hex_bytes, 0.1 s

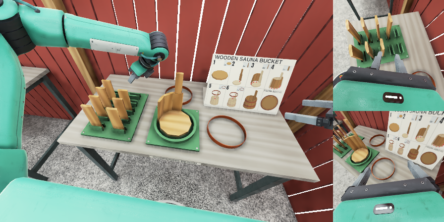R 449 324 302, -44 54 72, 85 1 52, 110. L -149 344 516, -57 77 28, 50 6 86, 38. Base. Camera 1389, 0 74 67, 100 0 0

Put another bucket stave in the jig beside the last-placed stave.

8008008008008008000007F77DE88B8877ED756A87800800800
